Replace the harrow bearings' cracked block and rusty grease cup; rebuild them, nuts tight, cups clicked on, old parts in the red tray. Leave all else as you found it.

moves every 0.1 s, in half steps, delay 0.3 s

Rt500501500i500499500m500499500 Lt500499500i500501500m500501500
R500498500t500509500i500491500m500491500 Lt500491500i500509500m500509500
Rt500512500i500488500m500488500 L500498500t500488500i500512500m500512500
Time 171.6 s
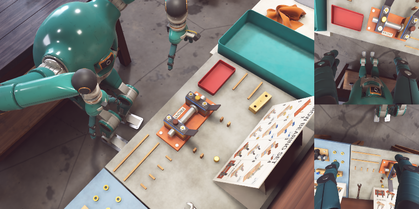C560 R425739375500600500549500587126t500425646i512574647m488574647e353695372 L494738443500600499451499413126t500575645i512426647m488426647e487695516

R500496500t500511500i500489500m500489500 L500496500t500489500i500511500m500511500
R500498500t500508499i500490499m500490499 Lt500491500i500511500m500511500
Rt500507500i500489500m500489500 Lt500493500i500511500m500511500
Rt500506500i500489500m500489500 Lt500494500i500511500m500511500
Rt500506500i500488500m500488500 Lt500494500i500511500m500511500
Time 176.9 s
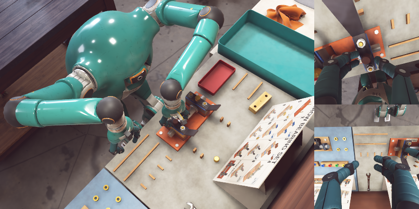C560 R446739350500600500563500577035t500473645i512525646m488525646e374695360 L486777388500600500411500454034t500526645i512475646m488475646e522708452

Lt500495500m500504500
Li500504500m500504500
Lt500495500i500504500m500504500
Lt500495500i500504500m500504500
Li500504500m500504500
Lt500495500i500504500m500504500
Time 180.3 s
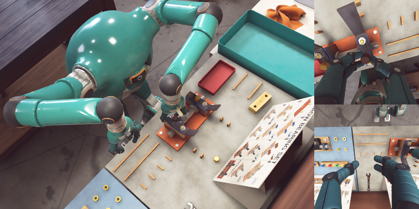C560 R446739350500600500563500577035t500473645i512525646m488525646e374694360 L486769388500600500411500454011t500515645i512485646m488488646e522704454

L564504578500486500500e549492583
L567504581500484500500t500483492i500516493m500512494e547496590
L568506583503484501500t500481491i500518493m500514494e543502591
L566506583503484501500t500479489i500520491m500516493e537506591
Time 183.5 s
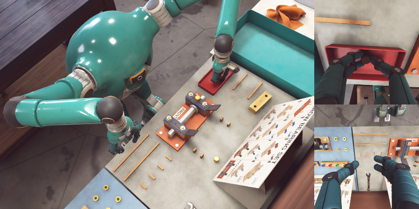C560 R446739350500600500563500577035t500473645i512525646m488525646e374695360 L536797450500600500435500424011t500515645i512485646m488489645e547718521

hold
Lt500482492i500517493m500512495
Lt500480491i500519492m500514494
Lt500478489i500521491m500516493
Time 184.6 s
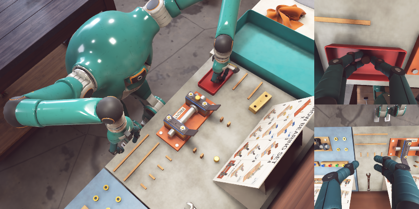C560 R446739350500600500563500577035t500473645i512525646m488525646e374695360 L536797450500600500435500424014t500517645i512484646m488488646e547718521

Lm500489500
Lt500505500i500495500m500492500
Lm500497500
Lm500499501
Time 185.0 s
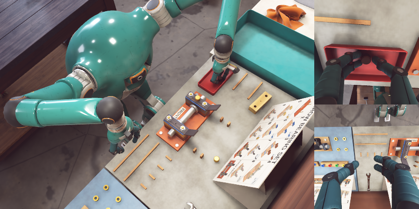C560 R446739350500600500563500577035t500473645i512525646m488525646e374695360 L536797450500600500435500424030t500524645i512476646m488478646e547718520

L500498500
L500496500
L500484500
L500470500
L500456500
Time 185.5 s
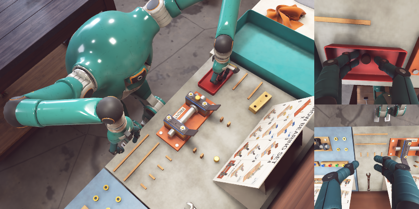C560 R446739350500600500563500577035t500473645i512525646m488525646e374695360 L536797450500600500435500424034t500526645i512475646m488475647e547718521

L501448502
L501438504
L502430506e486476515
L503424508
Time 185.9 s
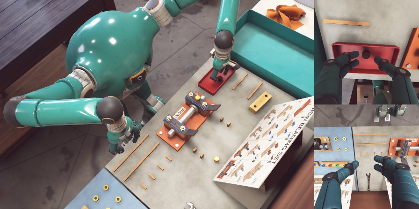C560 R446739350500600500563500577035t500473645i512525646m488525646e374695360 L536788450500600500435500424034t500526645i512475646m488475647e545716523

L503426508
L502442506
L501462504
L501480502
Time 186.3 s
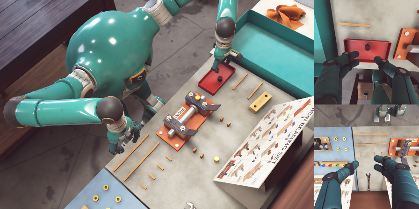C560 R446739350500600500563500577035t500473645i512525646m488525646e374695360 L536772452500600500435500424034t500526645i512475646m488475647e543712526

hold
hold
hold
hold
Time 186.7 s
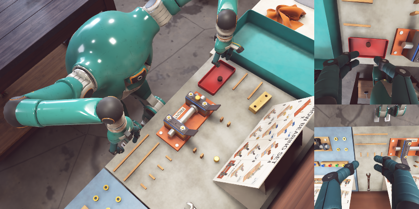C560 R446739350500600500563500577035t500473645i512525646m488525646e374695360 L537767452500600500435500424034t500526645i512475646m488475647e542711526

L500500500
R497498499499500498500
R497496497
R495494497501500496500
R495492497501502496500e486502503
R492492496500502494500e485500505
R492490496502500493500e482502504
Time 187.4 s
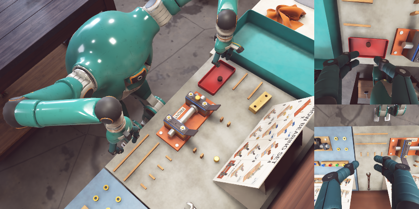C560 R445738350502600500563499577035t500473645i512525646m488525646e373696360 L537767452500600500435500424034t500526645i512475646m488475647e542711526

R490490495501500491500e479506501
R489488493501500491500e477508501
R488488496501500491500e477510499
R488488496501500489500e477512499
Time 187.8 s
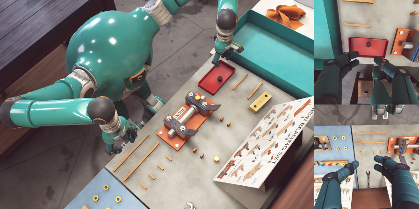C560 R444736349507600501564495577035t500473645i512525646m488525646e369696361 L537767452500600500435500424034t500526645i512475646m488475647e542710526

R490488495502500487500e474514498
R490488495504500486500e476516498
R491488497504498486500e476518498
R491488499504498486500e477522495
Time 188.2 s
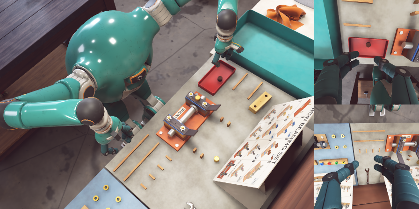C560 R442734348515599502563489577035t500473645i512525646m488525646e363699361 L537767452500600500435500424034t500526645i512475646m488475647e542711526

R494488500504496486500e478522492
R494490500504496486500e480524492
R496490501503494484500e480526492
R499490504505492484500e484528489
